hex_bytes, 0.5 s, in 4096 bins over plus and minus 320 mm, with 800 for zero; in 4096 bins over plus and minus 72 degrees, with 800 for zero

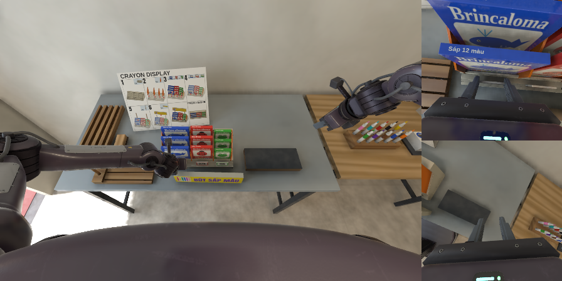R 398 484 386, 0 92 38, 83 -21 52, 34. L -155 724 342, -1 88 47, 100 0 1, 54. Base. Head 0 57. Camera 775, 0 84 54, 100 0 0

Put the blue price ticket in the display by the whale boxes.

800800800800800800B0A7FD8008077FD7FA80365A800800800800800
